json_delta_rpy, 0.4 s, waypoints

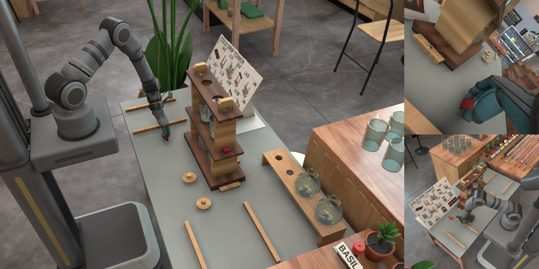R 381 82 14, 0 0 -100, 0 -100 0, 22, tips 13 21 105, 19 54 105, 2 58 106. Base. Camera 173 -1024 1011, 24 70 -67, 94 -34 -3

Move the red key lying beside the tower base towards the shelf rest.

{"arm": {"position": {"x": 0.5, "y": 0.0, "z": -0.4}, "rotation": {"roll": 0.1, "pitch": 0.0, "yaw": -0.1}, "grip": 0.43, "thumb": {"thumb_x": 0.1, "thumb_y": -16.0, "thumb_z": 1.0}, "index": {"index_x": -3.0, "index_y": 21.2, "index_z": 2.1}, "middle": {"middle_x": 2.0, "middle_y": -20.0, "middle_z": -21.0}}, "base": {"forward": 0.0, "left": 0.1, "turn_left": 0.0}}
